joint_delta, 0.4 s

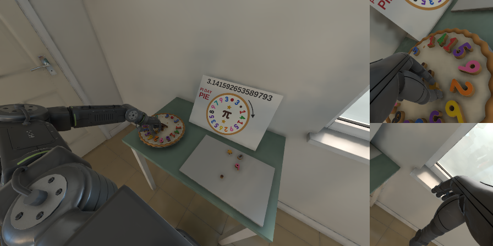R joints 140 67 -126 109 87 -66 41, 522 -318 328, 0 0 -100, 100 0 0, 81, tips 13 -10 103, 18 89 104, 3 90 105, -11 90 102, -24 88 86. L joints 98 93 -124 103 92 -28 -14, 431 454 54, 0 0 -100, -95 32 0, 4, tips 13 -29 105, 13 -53 106, 5 -37 56, -8 -35 50, -18 -34 45. Torso joints 713. Base. Camera 120 47 588, 59 41 -69, 57 -82 0

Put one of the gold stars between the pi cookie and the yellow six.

L504505507505497489503506t500506500i500496500m500500501r500500500l500500500 B500500500
